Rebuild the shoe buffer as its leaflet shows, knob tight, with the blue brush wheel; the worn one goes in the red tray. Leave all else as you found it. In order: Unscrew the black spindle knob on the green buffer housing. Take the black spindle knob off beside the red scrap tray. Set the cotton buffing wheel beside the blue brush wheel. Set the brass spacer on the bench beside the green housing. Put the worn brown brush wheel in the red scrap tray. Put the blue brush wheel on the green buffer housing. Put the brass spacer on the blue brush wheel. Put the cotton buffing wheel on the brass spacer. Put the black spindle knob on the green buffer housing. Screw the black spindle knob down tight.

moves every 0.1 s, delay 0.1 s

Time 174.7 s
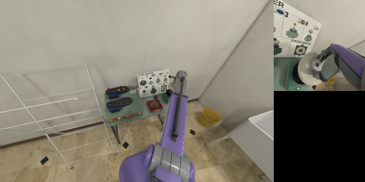C545 R602660439500600500537500593033t515519622i524568623m506566623r492529566l483531558e585612388

R500510499t501513497i499493499r500500497
R500505499m500495498l500500499
Rt501511498r500500497
Rt500509499i499493499m500496499
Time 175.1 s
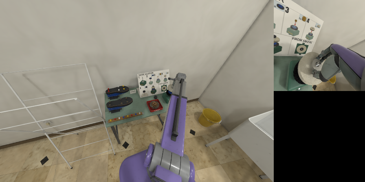C545 R602666438500600500537500593033t515520622i524568623m506566623r492529565l483531558e585616388

Ri499494499l501500500
Rt500508498m500497499l501500501
Rt500504499i500497499m500498499r500500499
Rt500501500i501500500m500500499r500500501l499500500
R500499499t501500500i500501500m500501500r499500500l499500500
R500498499t500499500m500501500r499500500
R500493500i499501500m500501500r500500499l501500500
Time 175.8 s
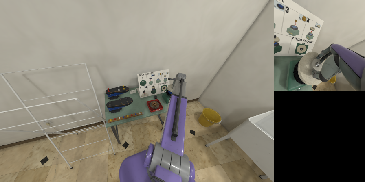C545 R602666438500600500537500593035t515518622i525569623m506567623r492529565l482531557e585616388

R500483500t500499500i500501500m500502500l501500500
R498475500t500496500i500505500m500505500r500500501l501500501
R494471500500502500500t500493500i500510500m500511500r500500505l500500506
R486477501500505500500t500491500i500513500m500513500r499501510l500500509
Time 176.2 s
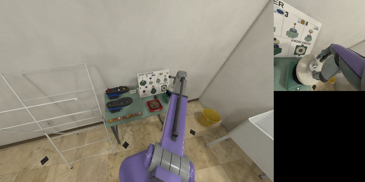C545 R601659439500600500537500593042t515515622i524573623m506571623r492529565l482531557e585612388

R477487502500509500500t500491500i500512500m500513500
R467498503500513500500t500495500r500502506l500501506
R458505505500517500500t500499500r500501503l500502506
R452512506500519500500t500501500r500501503l501501504
